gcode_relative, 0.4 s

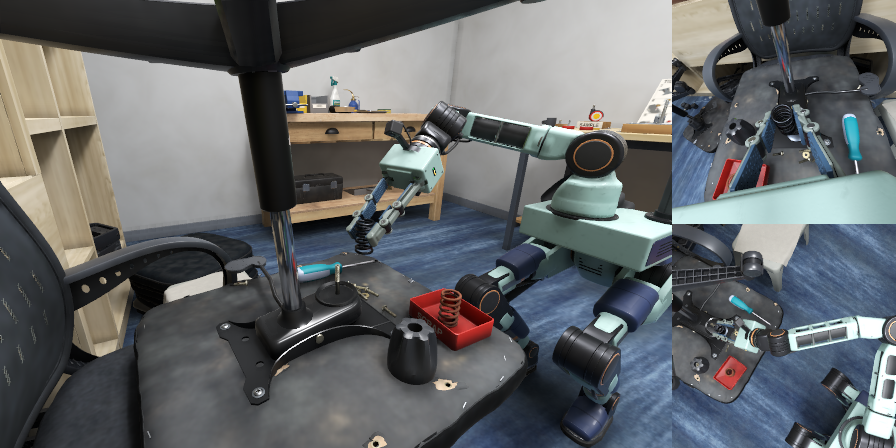R 654 -37 698, 77 22 -60, 28 -96 1, 32. Base. Camera 942 390 886, -45 -83 -33, -88 47 0

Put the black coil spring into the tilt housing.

G91 G1 X34.4 Y-1.7 Z-3.2 A0.0 B0.0 C0.0 S0.0
